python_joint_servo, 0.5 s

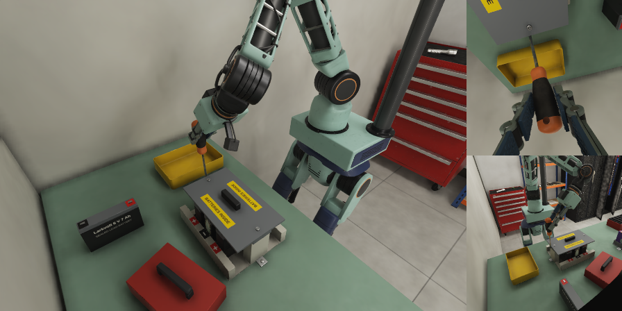R joints 20 30 48 101 -58 87 134, 498 -49 260, 3 -66 -75, 100 5 -1, 33. Torso joints 403. Base. Camera 747 485 636, -44 -66 -61, -83 55 0
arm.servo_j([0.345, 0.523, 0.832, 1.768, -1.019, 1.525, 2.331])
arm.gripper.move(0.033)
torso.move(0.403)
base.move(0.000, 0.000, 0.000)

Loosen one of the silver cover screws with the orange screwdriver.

arm.servo_j([0.773, 0.456, 1.019, 1.712, -0.606, 1.283, 1.928])
arm.gripper.move(0.000)
